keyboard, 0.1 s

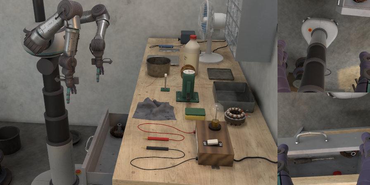R -315 701 1396, 0 100 0, 10 0 100, 83, tips 0 -50 96, 8 49 97, -8 49 97. L -206 699 1625, 0 100 0, -10 0 -99, 83, tips 0 50 96, 8 -49 97, -8 -49 97. Camera 968, 0 44 90, 100 0 0

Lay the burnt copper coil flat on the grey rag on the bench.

R> f9 L> f9
